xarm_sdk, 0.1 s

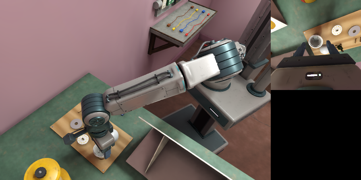R 696 56 92, -1 0 -100, 13 -99 0, 74. Camera 791 342 738, -39 -53 -75, -85 52 9
arm.set_servo_cartesian([696.5, 56.4, 91.6, -179.9, 0.5, 7.4])
arm.set_gripper_position(569)

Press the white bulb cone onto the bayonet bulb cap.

arm.set_servo_cartesian([696.6, 56.5, 84.5, -179.9, 0.5, 7.4])
